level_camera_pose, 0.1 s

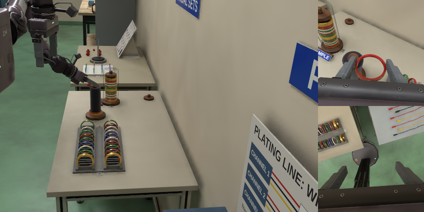R -324 310 1074, 0 100 0, -6 0 -100, 110. L -312 652 1812, 74 56 37, 52 -12 -85, 68. Base. Camera 858, 2 39 92, 100 -5 0
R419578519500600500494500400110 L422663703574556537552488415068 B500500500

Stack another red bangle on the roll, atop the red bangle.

L422664709579548537545494411060
